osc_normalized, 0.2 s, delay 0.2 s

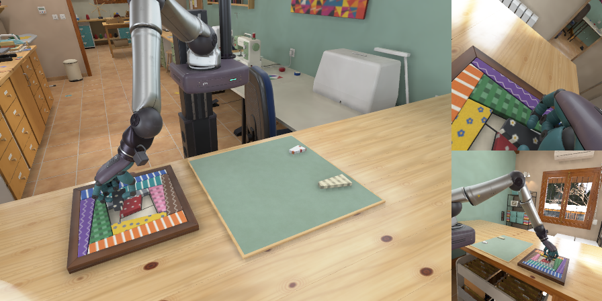R 496 -419 50, -1 0 -100, -8 -100 0, 13, tips 18 27 107, 18 66 108, 6 45 63, -10 42 56, -22 41 51. Base. Camera 1135 -361 536, -79 33 -51, 40 92 -3

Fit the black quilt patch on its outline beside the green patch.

[0.000, 0.002, 0.001, 0.000, 0.000, 0.000, 1.00, 0.000, 0.000, 0.000, 0.000, 0.000, 0.000, 0.000, 0.000, 0.000, 0.000, 0.000, 0.000, 0.000, 0.000, 0.000, 0.000, 0.000, 0.000]
